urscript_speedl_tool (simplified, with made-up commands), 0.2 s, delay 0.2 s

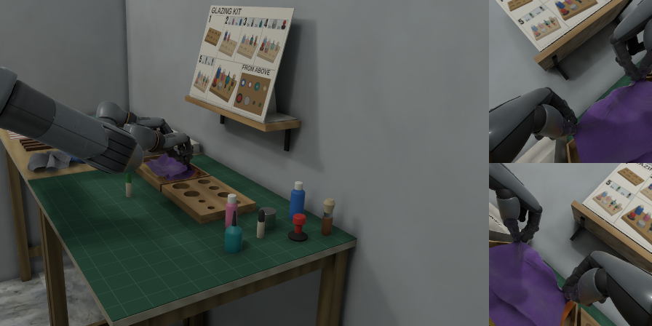R -173 458 1381, 36 85 38, 59 -52 62, 0, tips 15 41 124, 23 47 123, 6 50 124, -14 43 56. L -253 455 1528, 48 85 20, -79 52 -32, 0, tips 16 -43 124, 24 -57 124, 6 -55 126, -14 -43 56. Base. Camera 531, 1 32 95, 100 -5 0

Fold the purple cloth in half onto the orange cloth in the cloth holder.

right: speedl(in_tool([-0.001, -0.001, 0.015, 0.00, 0.00, 0.00]), a=5)
right: rq_move(255)
right: set_thumb([0.000, 0.000, 0.000])
right: set_index([0.000, 0.000, 0.000])
right: set_middle([0.000, 0.000, 0.000])
right: set_ring([0.000, 0.000, 0.000])
left: speedl(in_tool([-0.003, 0.004, 0.018, 0.00, 0.00, 0.00]), a=5)
left: rq_move(255)
left: set_thumb([0.000, 0.000, 0.000])
left: set_index([0.000, 0.000, 0.000])
left: set_middle([0.000, 0.000, 0.000])
left: set_ring([0.000, 0.000, 0.000])
set_base([0.000, 0.000, 0.00])
